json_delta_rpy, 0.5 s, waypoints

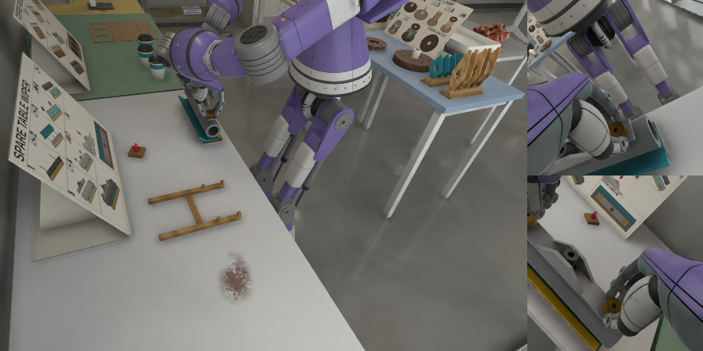R 316 -187 873, -1 0 -100, 96 28 -1, 18, tips 14 30 124, 23 64 125, 6 62 124, -10 43 56. L 320 -6 872, 1 -1 -100, 99 12 0, 18, tips 16 -30 124, 23 -63 125, 6 -64 124, -10 -43 56. Base. Camera 615 851 1428, -39 -64 -66, -90 42 11

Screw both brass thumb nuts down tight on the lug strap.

{"right": {"position": {"x": 0.1, "y": 1.3, "z": 1.2}, "rotation": {"roll": -0.2, "pitch": -0.6, "yaw": -33.9}, "grip": 0.03, "thumb": {"thumb_x": 3.7, "thumb_y": 14.7, "thumb_z": -4.1}, "index": {"index_x": -0.3, "index_y": -6.6, "index_z": -1.8}, "middle": {"middle_x": 0.0, "middle_y": -5.2, "middle_z": -1.9}, "ring": {"ring_x": 0.0, "ring_y": -0.4, "ring_z": 0.3}}, "left": {"position": {"x": -0.7, "y": -1.5, "z": 1.0}, "rotation": {"roll": 0.4, "pitch": 0.1, "yaw": -33.7}, "grip": 0.04, "thumb": {"thumb_x": -0.9, "thumb_y": -14.6, "thumb_z": -4.5}, "index": {"index_x": -0.9, "index_y": 6.4, "index_z": -1.5}, "middle": {"middle_x": -0.2, "middle_y": 6.4, "middle_z": -2.5}, "ring": {"ring_x": 0.0, "ring_y": 0.4, "ring_z": 0.3}}, "base": {"forward": -0.1, "left": 0.0, "turn_left": 0.0}}
